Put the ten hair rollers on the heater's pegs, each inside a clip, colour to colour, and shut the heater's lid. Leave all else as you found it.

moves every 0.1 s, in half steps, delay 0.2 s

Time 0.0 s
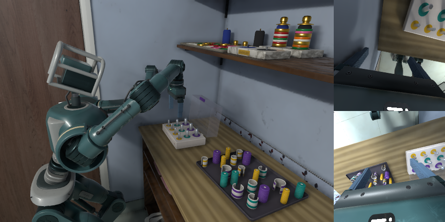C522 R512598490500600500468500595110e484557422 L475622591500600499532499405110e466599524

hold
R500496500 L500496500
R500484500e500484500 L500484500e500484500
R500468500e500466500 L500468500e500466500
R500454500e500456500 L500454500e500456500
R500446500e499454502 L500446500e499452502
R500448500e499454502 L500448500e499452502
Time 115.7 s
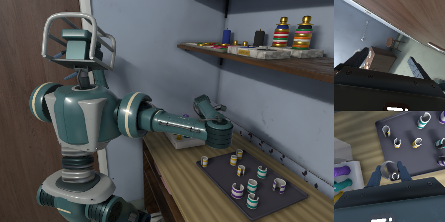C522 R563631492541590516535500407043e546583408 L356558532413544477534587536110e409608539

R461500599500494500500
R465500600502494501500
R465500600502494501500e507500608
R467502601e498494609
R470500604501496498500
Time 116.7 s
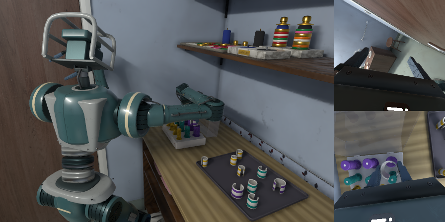C522 R544631546539590519544500410043e551584467 L356558532413544477535587536110e409608539

R481500604501494498500
R482500600
R484500590
R488500568
R493498546
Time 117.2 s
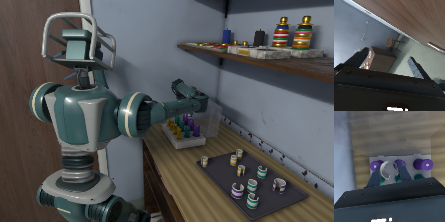C522 R538631574538590520547500412043e537585492 L356558532413544477535587536110e409608539

R499498523
R502500507
hold
hold
hold
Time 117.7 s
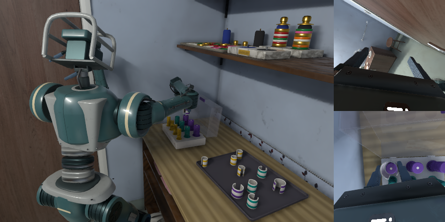C522 R536631585538590521547500412043e529585501 L356558532413544477535587536110e409608539

R498510499
R496520499
R496522499
R498522499
R500528500
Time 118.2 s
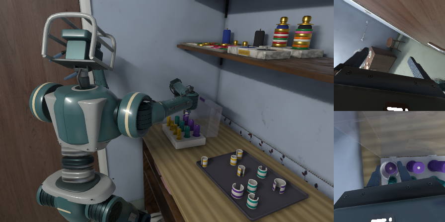C522 R536634585538590520547500412043e529586500 L356558532413544477534587536110e409608539

R500540500
R500552500
R500556500
R500548500
R500534500500500500515
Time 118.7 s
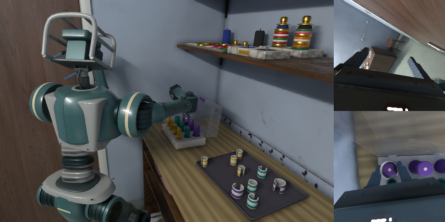C522 R536644585538590520547500412043e529590500 L356558532413544477534587536110e409608539

R498518499
hold
hold
hold
hold
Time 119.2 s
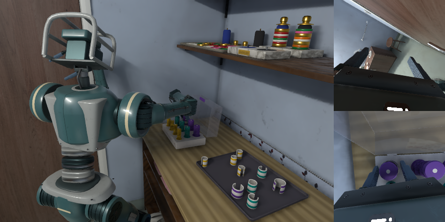C522 R535650585538590520547500412058e528594501 L356558532413544477534587536110e409608539

R500482500
R500460500
R500434500
R504422495500500500503
R514430465e536460467
R524452428
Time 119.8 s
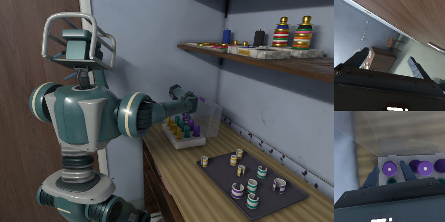C522 R535640585538590521547500412059e529590500 L356558532413544477534587536110e409608539

R531476405
R531490398499502502500
R531496398
R532500396500504500500
R534502397
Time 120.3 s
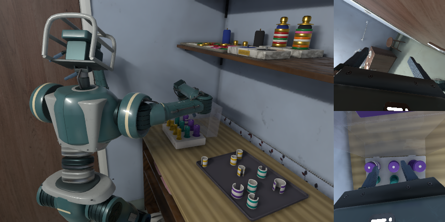C522 R542631564538590521547501412061e543584484 L356558532413544477534587536110e409608539

R536502398497504501500
R537502399497504501500
R541502400499504502500
R545502402499504502500
R548500405498504499500
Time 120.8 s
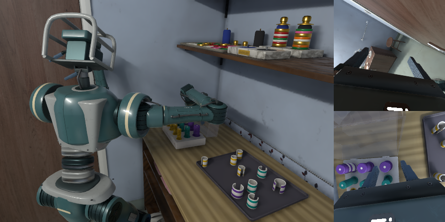C522 R551631537539590520544501410061e553585458 L356558532413544477534587536110e409608539

R551500408498504499500
R555500408500504500500
R559500409500504500500
R560500412500504500500
R563500415500504500500
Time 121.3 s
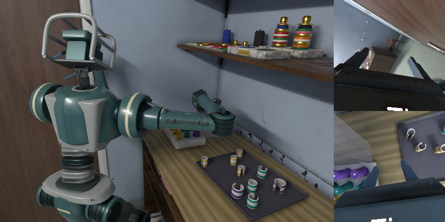C522 R565631511539590518541501409061e553584429 L356558532413544477534587536110e409608539

R564500418500504500500
R568500419500504500500
R570500420500504500500e471500442
R572498421498504499500e472504450
R574500421498504499500e475504460
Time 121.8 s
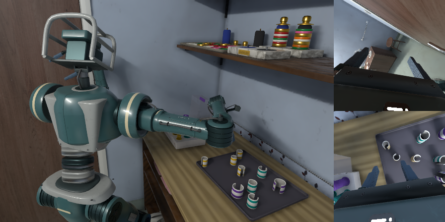C522 R582631488540590517538501407061e546582407 L356558532413544477534587536110e409608539

R575500424500504500500
R575500424500504500500
R575500424500504500500
R575502424499504497500e491504486
R575506424499504497500e495508492
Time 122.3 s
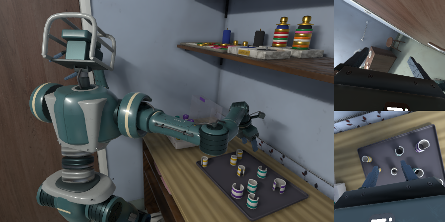C522 R602631467540591515535501406061e539583397 L356558532413544477534587536110e409608539

R574514426
R571528429500504500500
R564544435
R550562449
R534572464e508512514
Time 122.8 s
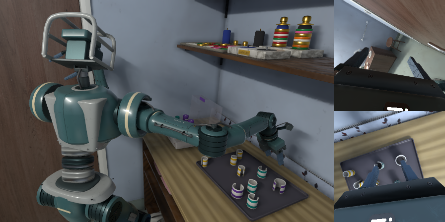C522 R622635447540590514532501405061e538583395 L356558532413544477535587536110e409608539

R518562481e506514511
R507542494
R500520500
R498508499
hold
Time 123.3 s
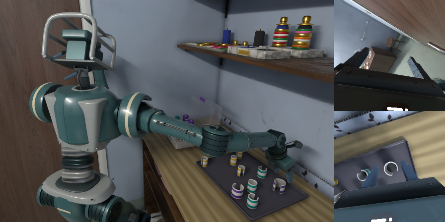C522 R628650440540590514532501405061e541586399 L356558532413544477534587536110e409608539

hold
R500510500
R500524500
R500536500
R500542500498502499492
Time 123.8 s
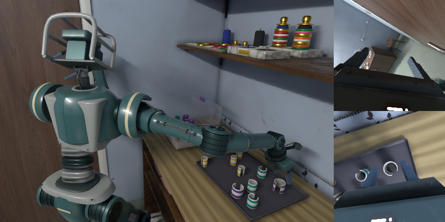C522 R628652440540590514532501405061e541586399 L356558532413544477535587536110e409608539

R500536500
R500526500501500498500
R498514499
hold
hold
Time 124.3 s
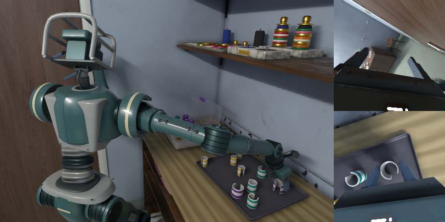C522 R628661440541590514531500405053e542586401 L356558532413544477534587536110e409608539

R500498500500500500488
R500500500
hold
R500502500499500502494
hold
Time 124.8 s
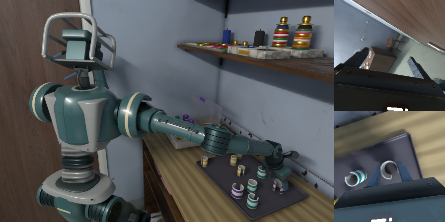C522 R628661440541590514531500405045e542586401 L356558532413544477535587536110e409608539

hold
R500470500
R499438502e489500483
R494412509e486498480
R487404516
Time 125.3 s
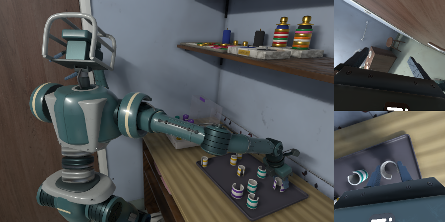C522 R628657440541590514531500405044e542586401 L356558532413544477534587536110e409608539

R471410531
R453422548
R438442564
R431464572e496498494
R425482576e500502500
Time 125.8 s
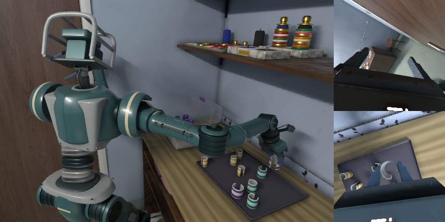C522 R620634448541590513531500405044e538583396 L356558532413544477534587536110e409608539

R424492578e504500506
R424498580e510498513
R424502580501498503500e515500521
R422502579
R423502577
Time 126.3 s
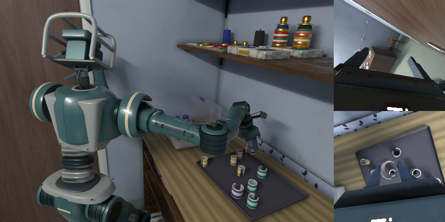C522 R600630469542590513531500405044e539583397 L356558532413544477534587536110e409608539

R424500578
R424500578
R424502578
R426502580
R430500585
